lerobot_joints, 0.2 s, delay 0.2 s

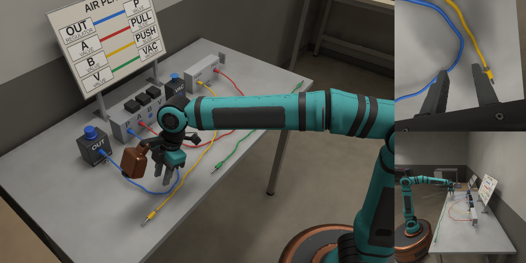R joints -25 4 99 15 67 -58, 643 334 936, 6 29 -95, -98 19 0, 33. Camera 174 725 1697, 47 -55 -69, -77 -64 -1
{"j1.pos": -25.3, "j2.pos": 3.5, "j3.pos": 99.4, "j4.pos": 15.0, "j5.pos": 67.1, "j6.pos": -58.4, "grip.pos": 30}

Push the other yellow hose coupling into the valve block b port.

{"j1.pos": -31.5, "j2.pos": 5.2, "j3.pos": 98.0, "j4.pos": 16.3, "j5.pos": 68.2, "j6.pos": -63.4, "grip.pos": 30}
